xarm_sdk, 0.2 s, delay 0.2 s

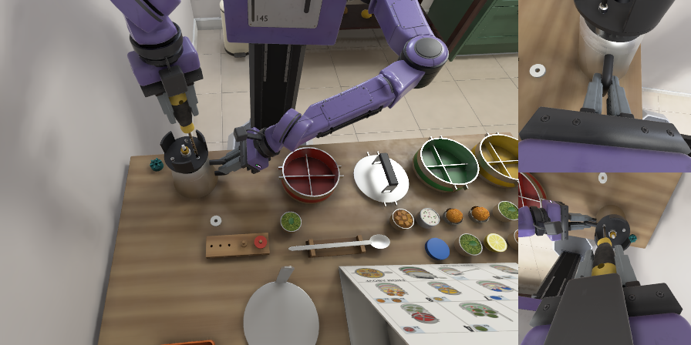R 548 -199 289, 0 0 -100, 47 -88 0, 33. L 526 -142 61, 7 -76 -64, -100 -9 0, 14. Base. Camera 896 -50 674, -50 -1 -87, -3 100 1
right.set_servo_cartesian([548.2, -199.5, 288.8, -179.9, -0.3, 28.1])
right.set_gripper_position(297)
left.set_servo_cartesian([526.0, -142.3, 61.2, 179.8, -50.0, -84.8])
left.set_gripper_position(124)
base.move(0.0, 0.0, 0.0)

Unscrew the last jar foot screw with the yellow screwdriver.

right.set_servo_cartesian([548.4, -199.3, 282.9, -180.2, -0.2, 50.7])
right.set_gripper_position(0)
left.set_servo_cartesian([525.9, -142.3, 61.1, 179.9, -50.1, -84.9])
left.set_gripper_position(0)
